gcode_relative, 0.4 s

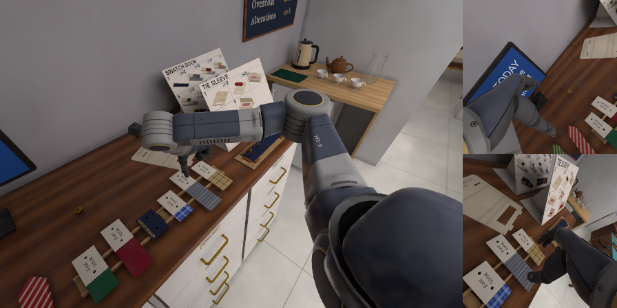R 537 -165 148, -1 0 -100, 62 -78 0, 69, tips 15 5 125, 23 89 126, 6 89 125, -10 40 66, -21 39 60. L 535 256 362, 0 0 -100, -100 0 0, 96, tips 15 12 123, 21 -106 124, 4 -106 125, -13 -107 122, -28 -104 102. Base. Head -31 43. Camera 105 -42 598, 62 -38 -68, -52 -86 0

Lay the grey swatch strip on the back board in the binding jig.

T1 G91 G1 X10.7 Y9.1 Z-64.8 A-0.4 B-0.3 C-13.9 S69.4
T2 G91 G1 X0.3 Y0.2 Z-0.2
